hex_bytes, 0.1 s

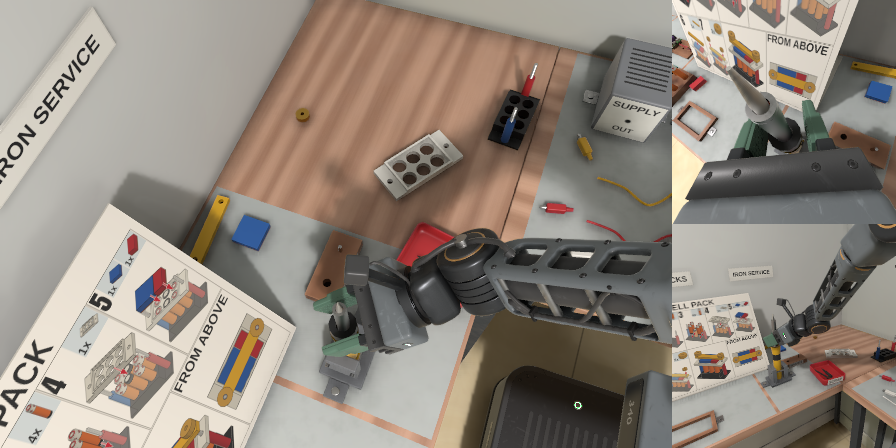R -54 652 160, -87 46 -19, -21 0 98, 44. Camera 828, -7 91 41, 100 8 0

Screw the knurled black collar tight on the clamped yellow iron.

8007E6800A407FE6D1892
